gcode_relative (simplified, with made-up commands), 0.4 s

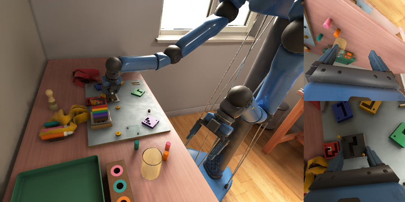R 703 -182 89, 9 -43 -90, -98 -19 -1, 67. L 399 314 146, 50 16 -85, -41 91 -7, 94. Base. Camera 715 651 626, -25 -77 -59, -97 24 9

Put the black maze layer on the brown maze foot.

T1 G91 G1 X0.2 Y-0.3 Z-31.1 A-0.1 B0.2 C-0.1 S79.2
